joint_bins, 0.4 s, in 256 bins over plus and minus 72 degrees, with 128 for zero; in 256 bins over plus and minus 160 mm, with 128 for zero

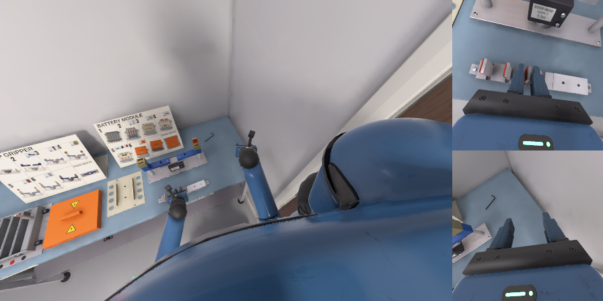R joints 2 -15 132 -19 -73 -157, 472 -299 241, 66 -33 -67, -45 -89 0, 60. L joints -26 -15 98 -27 -43 -141, 466 104 44, 72 -1 -69, -1 -100 0, 18. Torso joints 824. Base. Camera 96 -29 887, 51 -22 -83, -41 -91 0

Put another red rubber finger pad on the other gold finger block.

128 128 128 128 128 128 162 128 128 128 128 128 128 1 128 128 128 128
